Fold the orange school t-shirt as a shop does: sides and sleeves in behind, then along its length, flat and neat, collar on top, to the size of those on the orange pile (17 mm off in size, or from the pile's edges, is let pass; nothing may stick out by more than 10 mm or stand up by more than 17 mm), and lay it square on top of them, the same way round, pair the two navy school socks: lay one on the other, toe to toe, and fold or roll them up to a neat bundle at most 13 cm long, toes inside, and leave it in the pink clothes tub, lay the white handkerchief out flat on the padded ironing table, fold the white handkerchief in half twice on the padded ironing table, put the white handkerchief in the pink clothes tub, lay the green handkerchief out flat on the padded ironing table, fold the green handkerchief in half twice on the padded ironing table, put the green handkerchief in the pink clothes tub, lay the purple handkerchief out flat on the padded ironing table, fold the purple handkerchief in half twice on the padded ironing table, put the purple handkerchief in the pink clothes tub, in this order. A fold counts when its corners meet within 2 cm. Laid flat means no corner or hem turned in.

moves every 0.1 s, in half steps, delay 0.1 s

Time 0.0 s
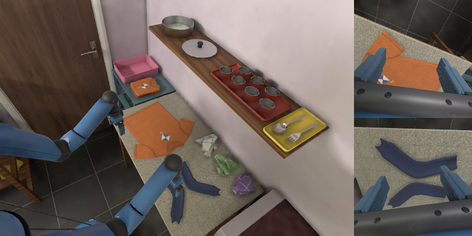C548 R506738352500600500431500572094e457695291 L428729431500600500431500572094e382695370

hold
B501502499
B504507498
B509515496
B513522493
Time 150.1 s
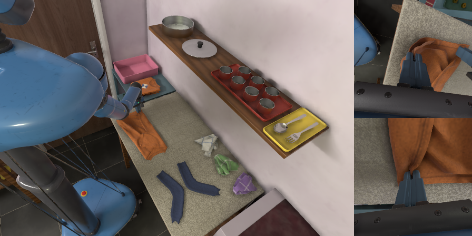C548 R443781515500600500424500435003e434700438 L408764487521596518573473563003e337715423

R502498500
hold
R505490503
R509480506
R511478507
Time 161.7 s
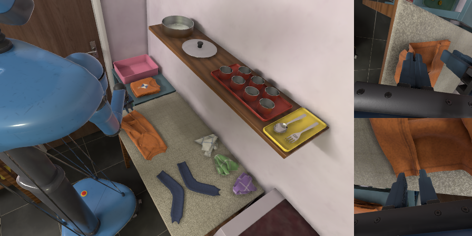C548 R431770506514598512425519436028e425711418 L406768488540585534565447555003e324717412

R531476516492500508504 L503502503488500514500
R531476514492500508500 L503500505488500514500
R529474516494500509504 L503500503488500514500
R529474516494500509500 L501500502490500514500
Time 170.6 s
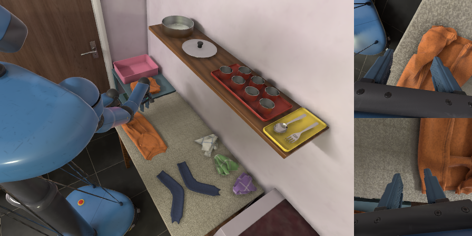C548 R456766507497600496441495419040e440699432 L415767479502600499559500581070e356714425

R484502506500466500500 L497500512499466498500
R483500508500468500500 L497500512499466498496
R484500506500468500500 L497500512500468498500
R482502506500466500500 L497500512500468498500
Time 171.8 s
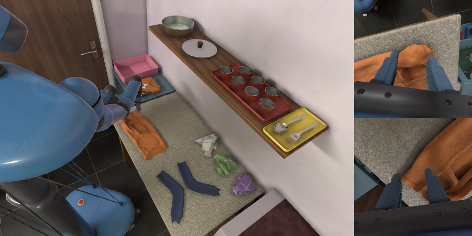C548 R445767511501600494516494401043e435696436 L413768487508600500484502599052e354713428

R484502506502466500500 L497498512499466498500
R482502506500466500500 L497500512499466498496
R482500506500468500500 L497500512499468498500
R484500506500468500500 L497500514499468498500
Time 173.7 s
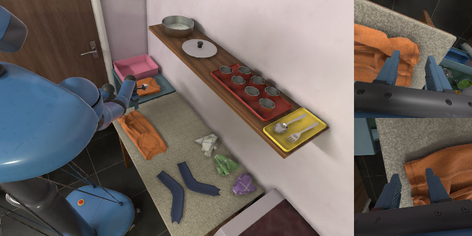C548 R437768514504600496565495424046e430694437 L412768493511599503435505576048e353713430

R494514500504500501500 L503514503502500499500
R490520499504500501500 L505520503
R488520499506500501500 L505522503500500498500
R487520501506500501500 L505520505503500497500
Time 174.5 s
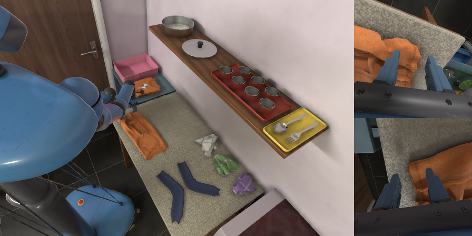C548 R434777514502600502564500424046e429696436 L414777494513599505435505576048e354712431

R502532500 L500530500
R502524499500500500493 L502522499500500500492
R503510497 L503510497
R503504495502500500487 L503504495502500500485
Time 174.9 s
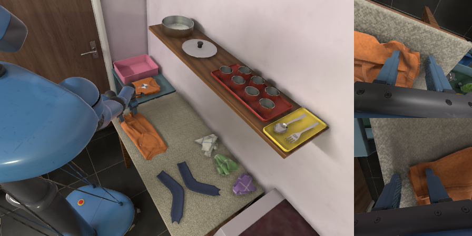C548 R434782514502600502564500424046e429692440 L414782494514599505435506576047e354712431

R505504495 L503504495
R505504495500500500486 L503504495500500500480
R503506495 L503504497
R503504497500498500493 L501504496500500502492
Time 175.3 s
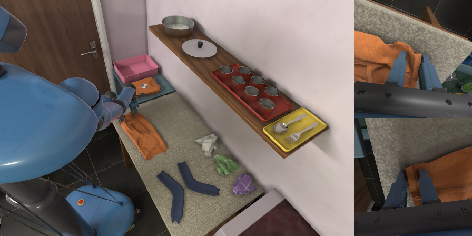C548 R435782513502600502564500423026e430694438 L415782493514599505435505576027e354712431

R503504495 L501504496
R503504497500500500493 L503504497500500500493
R503504495 L503504495
R503504495500500500495 L503506497500500500494
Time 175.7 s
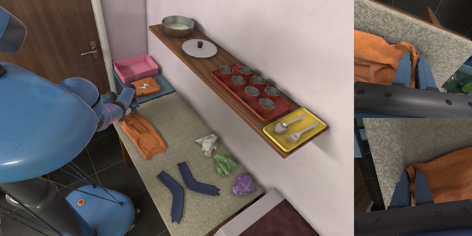C548 R436782512503600502565500424013e430696436 L416782492514599505435505576014e355712430

R503504495 L503506495
R503506495 L503504495
R506506493 L504506493
L504506493
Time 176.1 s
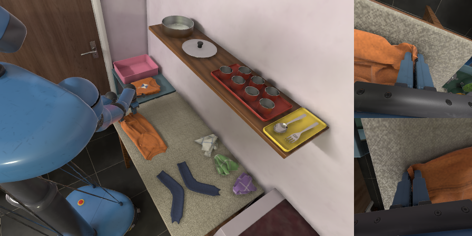C548 R436782511503600502565500424009e430698435 L416782492514599505435505576008e355712430

hold
hold
hold
R503488495 L499488496501500502500
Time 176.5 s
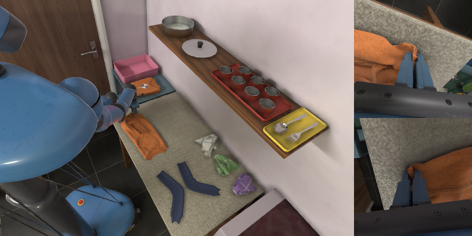C548 R436782511503600502565500424008e430698434 L416782491514599506435505576008e355712429

R505470497 L498472493503500505500
R504460501 L499464496505500505500
R502460499 L499462496505500503500
R503462495 L500464492
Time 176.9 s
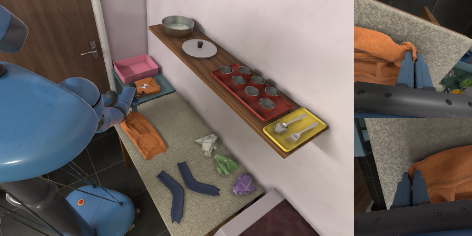C548 R437775511503600502565500424008e431701431 L416774490511599509435501576007e354714427

R506466491500500502500 L504466491502500500500
R507468489 L508466492
R509466490 L509466490500500498500
R509466490 L509466490
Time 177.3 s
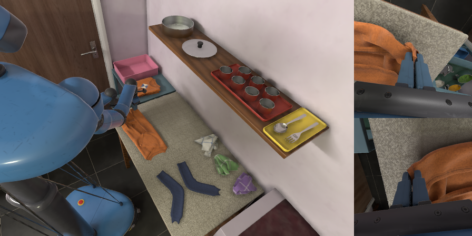C548 R439767509502600502565501424008e431704428 L418767488512599510435500576007e354714426

R509468490498500501500 L509466490502500499500
R506466491 L509466490
R508466492 L509468490500500498500
R512470486500500502500 L512468486502500499500
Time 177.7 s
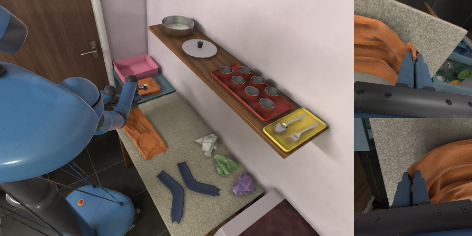C548 R440760507501600501565500424008e432705427 L419760486513599511435500576007e355714425

R515472481501500504500 L515470483504500499500
R516472479503500505500 L516472479506500501500
R516472479501500504500 L516472479506500501500
R518472480501500504500 L516472479506500501500
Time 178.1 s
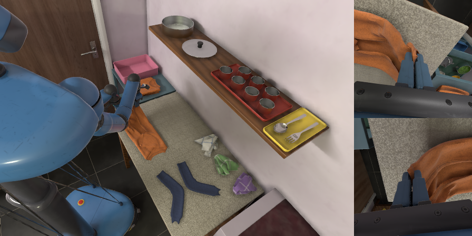C548 R444754503498600503565503424008e434707424 L422754482513598515435497576007e356715423

R517472482501500504500 L517474482506500501500
R515472481501500504500 L517472482504502499500
R515474483501500504500 L515474483504502499500
R509484488 L509484490
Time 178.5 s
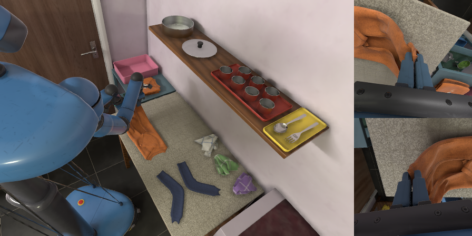C548 R447748499495600504564506424008e436709421 L426748478513597519436494576007e358715421

hold
R500500500500500500500
hold
hold
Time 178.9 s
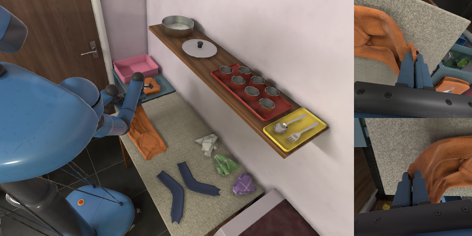C548 R448746498494600504564507424008e437710420 L427746477513597519436493576007e359714420

hold
B499500500
B497497500
B493491500
L501498496 B489484500
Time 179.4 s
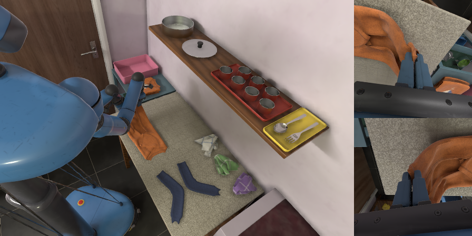C548 R448746497494600504564507424008e437710419 L427746477513597519436493576007e359714420

B485479500
B481473500
B477468500
B474465500
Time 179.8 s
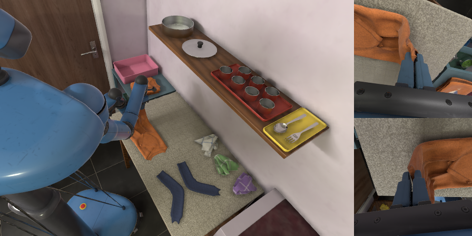C548 R456746489494600504564507424008e444710411 L434746468513597519436493576007e366714411

B473463500
B472461500
B472461500
B472462500
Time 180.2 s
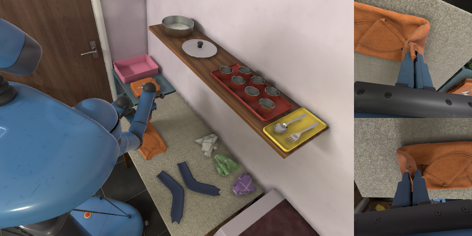C548 R471746471494600504564507424008e461710391 L450746450513597519436493576007e383714392

B474464500
L498500500500500500495 B476467500
L498500501 B479471500
B482475500
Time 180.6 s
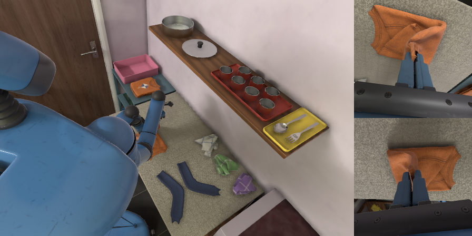C548 R482746458494600504564507424008e471710380 L461746437513597520436493576007e392714381

B487481500
B491488500
B496494500
hold
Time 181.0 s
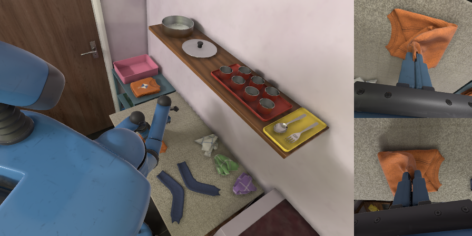C548 R490746449494600504564507424008e478710372 L468746429512597520436493576005e399714372

hold
hold
hold
hold
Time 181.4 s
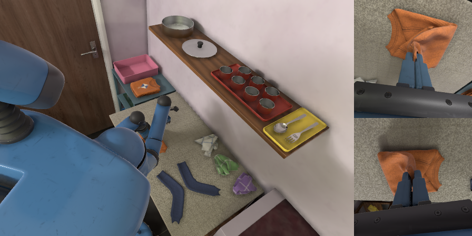C548 R489747450494600504564507424008e478710372 L468746429513597519436493576005e400714372

hold
hold
hold
R488498514499500498500 L486498515498500500500
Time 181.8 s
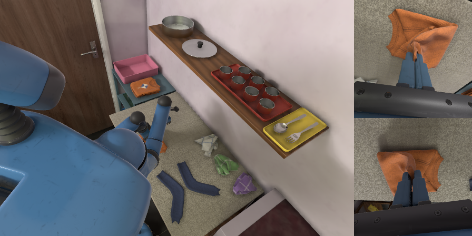C548 R490746449494600504564507424008e478710372 L468746429513597520436493576005e400714372

R477494525497500497500 L475494527497500497500
R472494530497500497500 L471492532497500497500
R471494532497500497500 L471494532496498499500
R474494530 L474494530496498499500
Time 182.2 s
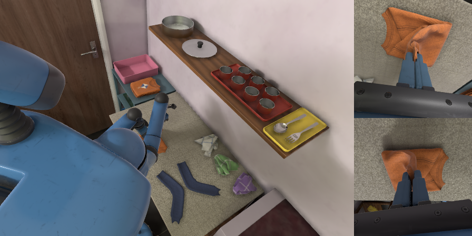C548 R486746454496600502565504424008e476707376 L464745434514597518436496576005e398714374

R474492529499498498500 L474494530496500499500
R474492529497498497500 L472494530496500499500
R472494530497500497500 L472496530497500497500
R471496534499500496500 L469498533497500497500
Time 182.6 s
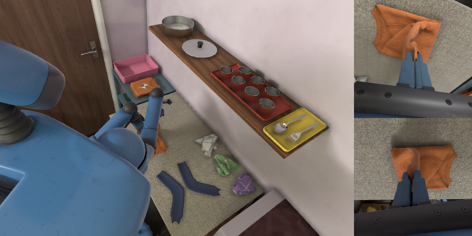C548 R480744461498600499565501424008e474701383 L458744441515598515435499576005e396714378

R468498537499500496500 L465498539496500499500
R468498537499500496500 L465498541494500499500
R465498539500500494500 L465498541
R467500539500500494500 L465500541497500497500
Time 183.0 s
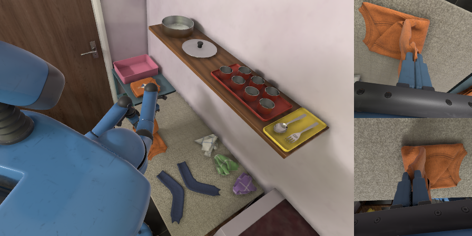C548 R473744469501600498565498424008e470693391 L451744449517598511435503576005e394712383

R468498535499500496500 L468500537497500497500
R481498520 L480498524
R494498507
hold
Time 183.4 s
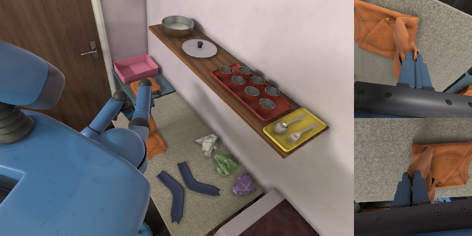C548 R466744476504600497565495424008e466682398 L444744457518598509435505576005e391711388

hold
hold
hold
hold
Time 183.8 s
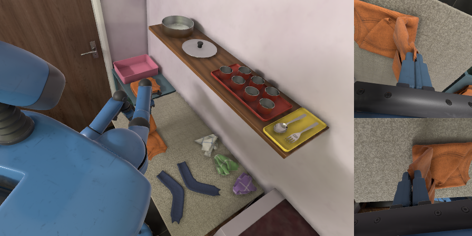C548 R467744476504600497565495424008e466682398 L444744456518598509435505576005e391711388

L500500502
R500500500
hold
R500498500
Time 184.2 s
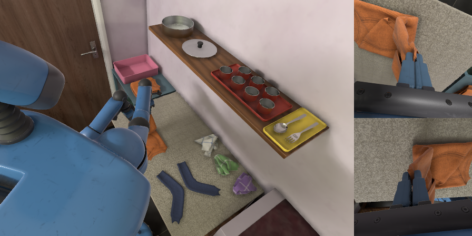C548 R466744476504600497565495424008e466682398 L444744457518598509435505576005e391711388

hold
R503496495 L503498495
R512494485501500502500 L510494484503500503500
R519492476505500505500 L516490477505500503500
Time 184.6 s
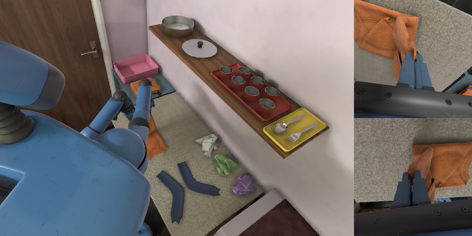C548 R467744476504600497565495424008e466683398 L444744456518598509435505576005e392711388

R522490470504500507500 L521488474505500503500
R521490472502500507500 L521488474505500503500
R521490474502500507500 L519490476505500503500
R519490476503500505500 L516492477505500503500
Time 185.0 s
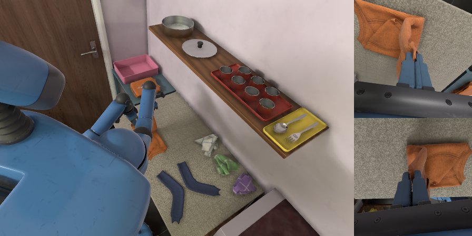C548 R471742470500600500565500424008e469692391 L449742451515598513435500576005e394712384

R519490476503500505500 L516490477505500503500
R517498473502500507500 L519496476505500503500
R519508472502500507500 L519508474505500503500
R522516470503500505500 L519514472506500501500
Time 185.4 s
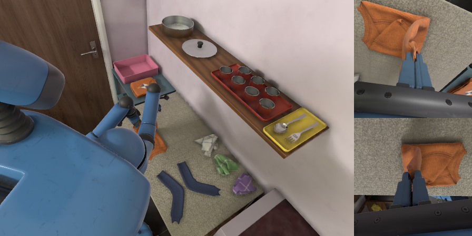C548 R475740465495600503565505424008e473699385 L452740446513598517435495576005e395713381

R519518472503500505500 L519516474506500501500
R519518472503500505500 L517518473506500501500
R519516472503500505500 L517518473506500501500
R519518472503500505500 L517518473506500501500
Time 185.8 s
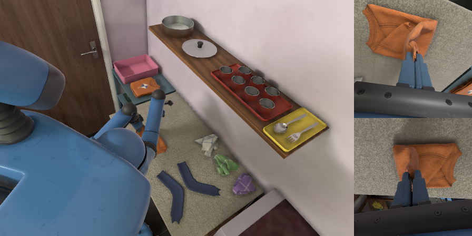C548 R481745458490599506565510424008e476706377 L457744439511597522435490575005e396715375

R520518470502500507500 L519518472506500501500
R518520471502500507500 L517518473507502504500
R517524475503498505500 L517524475507502504500
R516528477503498505500 L514528477506500501500
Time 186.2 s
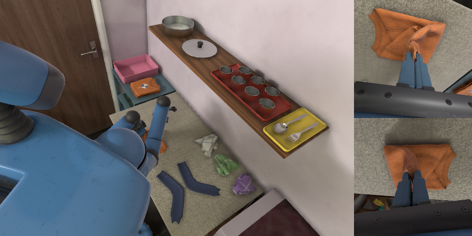C548 R485749451486599508564515425008e478711370 L461749434509596527436485575005e396717370

R514528477503500505500 L512528478506500501500
R514528479502500507500 L514528479508500502500
R514528477504500507500 L514528479507500504500
R514528477505500505500 L514528477505502503500
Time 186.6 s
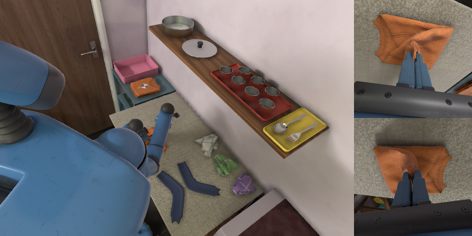C548 R488755447481598510564520426008e480714364 L464756429507595532436480574005e395718366

R516528477503500505500 L514528477506502501500
R514530479503500505500 L513530481508500502500
R510536484502500507500 L510534484507500504500
R507538487502498507500 L508536485505500503500
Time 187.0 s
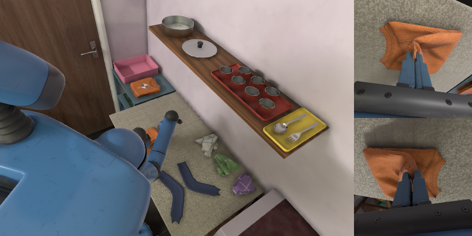C548 R491761442478597513563524426008e480717360 L467761425506593536437476574005e395719364

R507538487503498505500 L507538487506500501500
R507538487503500505500 L507538487506502501500
R508538485504500507500 L505538487505502503500
R507528489 L505528489
